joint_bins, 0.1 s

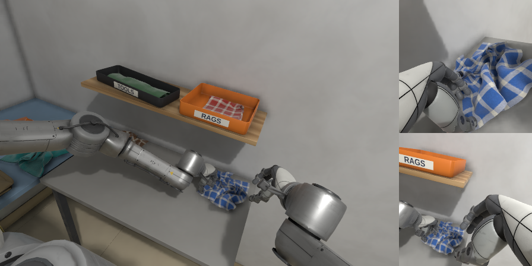R joints 108 112 -135 132 28 -13 95, 533 -391 292, 20 42 -89, 98 -7 19, 36, tips 14 25 134, 24 76 135, 7 77 135, -12 77 131. L joints 79 -3 -104 50 49 -43 84, 718 -215 17, 1 -3 -100, -96 28 -2, 42, tips 14 -21 134, 25 -80 136, 6 -79 135, -12 -80 131. Torso joints 761. Base. Camera 62 -352 752, 78 25 -57, 38 -91 13

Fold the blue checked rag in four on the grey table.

128 128 128 128 128 128 128 88 128 128 128 128 128 128 128 128 128 128 128 128 127 128 128 128 128 128 128 103 128 128 128 128 128 128 128 128 128 128 128 128 128 128 128 128
